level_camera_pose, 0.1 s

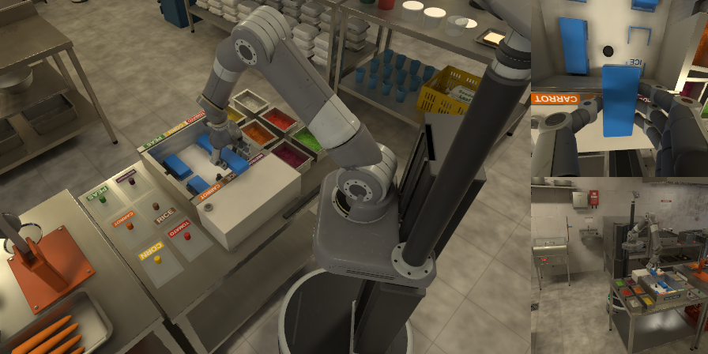R -173 950 929, 8 99 7, 71 -11 70, 50, tips 0 -38 175, 30 35 178, 0 35 178, -30 35 178. Base. Camera 1929, -4 75 66, 100 5 0
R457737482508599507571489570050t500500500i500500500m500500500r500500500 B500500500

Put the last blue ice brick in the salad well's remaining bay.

R451741496508599507572490569035t500517496i500490498m500490498r500491498
